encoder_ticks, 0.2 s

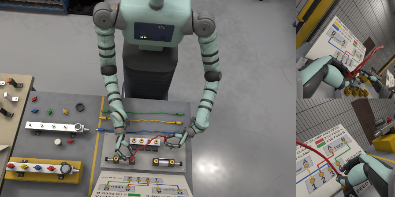R joints 26 1 -10 76 -6 -22 105, 634 -72 941, 63 74 -25, 76 -65 -1, 15, tips 18 25 104, 19 51 106, 3 54 105. L joints 25 26 -21 74 134 -40 5, 546 106 952, 1 -100 -5, -100 -1 1, 10, tips 12 -27 104, 17 -49 106, 4 -50 105. Torso joints 321. Base. Camera 859 -43 2120, -42 4 -91, -5 100 6
2340,2056,1930,2911,1979,1798,3241,15,18,25,104,19,51,106,3,54,105,2329,2346,1808,2886,3570,1589,2109,10,12,-27,104,17,-49,106,4,-50,105,321,0,0,2048

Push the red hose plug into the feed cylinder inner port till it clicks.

2306,2092,1913,2979,2026,1765,3241,20,15,23,104,18,57,106,3,56,105,2329,2346,1808,2885,3571,1588,2109,0,14,-48,96,17,-35,100,4,-44,102,321,0,0,2048
